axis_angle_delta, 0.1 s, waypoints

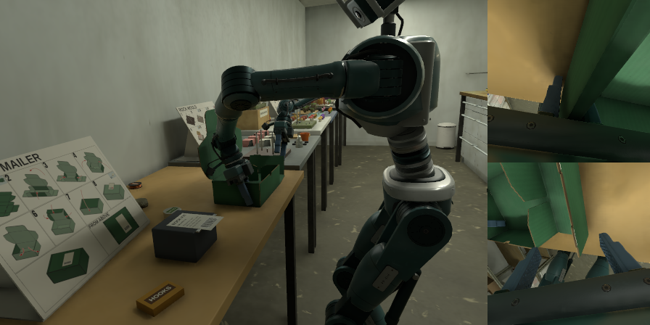R 405 -226 96, -1 55 -84, 2 -84 -55, 84. L 415 113 24, -36 0 -93, 1 -100 0, 20. Base. Camera 57 1056 393, 36 -90 -24, -93 -35 -6

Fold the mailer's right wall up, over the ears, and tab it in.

right position: 0.2 1.0 -1.5; rotation: -0.96 0.21 0.17 1.1
left position: -0.2 0.2 -1.0; rotation: 0.10 0.99 0.09 2.9
base: 0.1 0.0 0.0
